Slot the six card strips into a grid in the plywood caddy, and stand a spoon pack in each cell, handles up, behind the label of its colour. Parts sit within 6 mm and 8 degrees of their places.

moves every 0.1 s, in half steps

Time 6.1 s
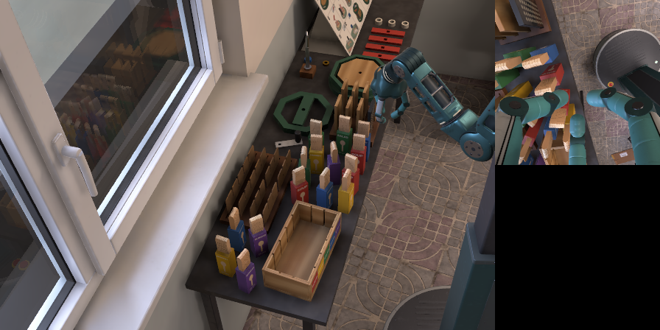C547 R571820587500600500540500408026t500479652i518511652m482511652e617793527

B511499426
B510499430
B509499437
B509499441
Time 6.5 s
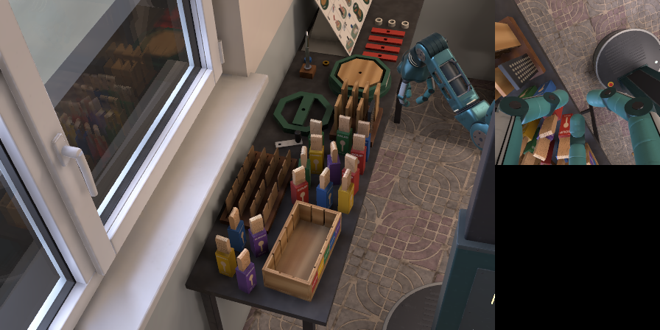C547 R591820600500600500521500402026t500479652i518511652m482511652e625793533

B508499448
R498500500 B507499454
B506499460
B505499467
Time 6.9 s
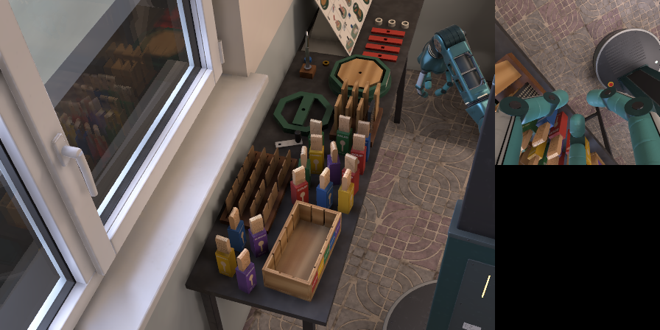C547 R606820607500600500508500400026t500479652i518511652m482511652e631793537

B504499474
B502499482
R498500498 B501499489
B501499497
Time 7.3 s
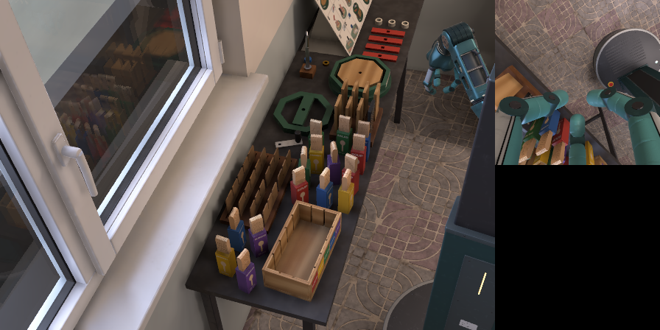C547 R611820609500600500503500400026t500479652i518511652m482511652e634793537

B502499504
B504499514
R500500502 B506500524
R500500502 B509500534
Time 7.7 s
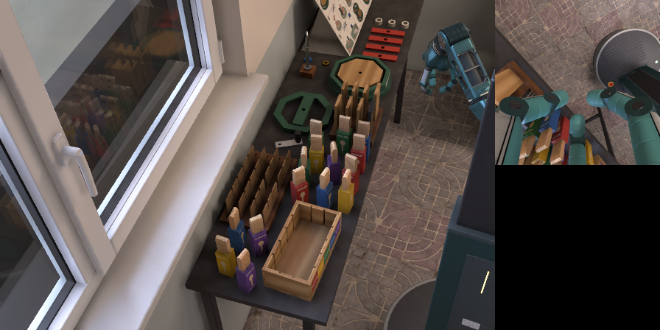C547 R607820610500600501507501400026t500479652i518511652m482511652e633793539

B512500542
B515500550
R498500500 B517500558
B518501566
